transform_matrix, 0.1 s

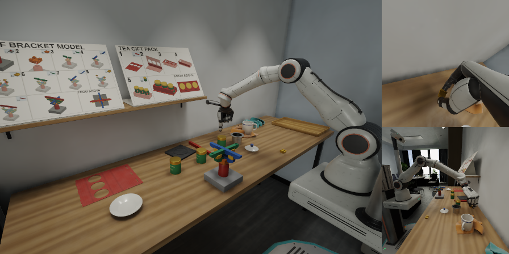R 827 -40 75, 3 3 -100, 67 -74 -1, 10, tips 21 44 177, 22 86 178, 9 64 90, -14 60 80, -31 59 72. Base. Camera -115 841 536, 79 -52 -34, -55 -83 -1
matrix: 0.737 0.675 0.027 0.827 0.674 -0.738 0.032 -0.040 0.042 -0.006 -0.999 0.075; gripper: 0.010; thumb: 0.021 0.044 0.177; index: 0.022 0.086 0.178; middle: 0.009 0.064 0.090; ring: -0.014 0.060 0.080; little: -0.031 0.059 0.072
base: 0.000 0.000 0.000

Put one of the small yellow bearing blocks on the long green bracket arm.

matrix: 0.646 0.763 0.030 0.785 0.760 -0.647 0.061 -0.012 0.065 -0.016 -0.998 0.093; gripper: 0.000; thumb: 0.023 0.056 0.173; index: 0.024 0.072 0.174; middle: 0.009 0.064 0.089; ring: -0.015 0.060 0.080; little: -0.030 0.059 0.073
